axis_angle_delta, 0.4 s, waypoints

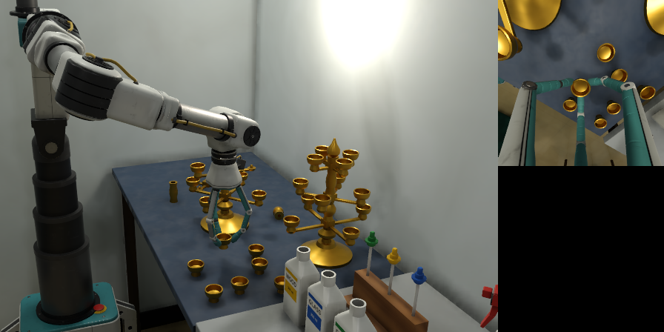R 375 -454 72, 0 0 -100, 18 -98 0, 32, tips 0 -23 198, 19 11 199, -20 11 199. Base. Camera -6 -1597 719, 34 87 -35, 93 -35 2

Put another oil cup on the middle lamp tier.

position: 7.4 4.5 10.2; gripper: 1.7; thumb: 0.0 0.8 -0.2; index: -1.1 -0.6 -0.3; middle: 1.2 -0.7 -0.4
base: 0.0 0.0 0.0
